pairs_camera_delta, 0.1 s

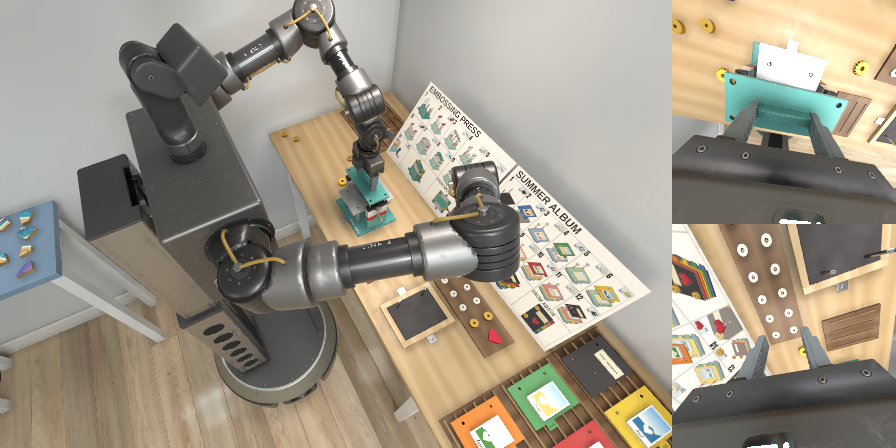R 318 63 986, 3 54 84, -94 30 -16, 46. L 96 -140 1104, 4 55 84, 44 74 -50, 67. Base. Camera 1027, -4 -54 -84

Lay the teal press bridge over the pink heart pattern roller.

R: position x=+0 y=+0 z=+0 | L: position x=+0 y=+8 z=+12 rotation rx=+0.0 ry=+0.1 rz=-0.1 grip=-10 | base forward=+0 left=+0 turn_left=+0.0
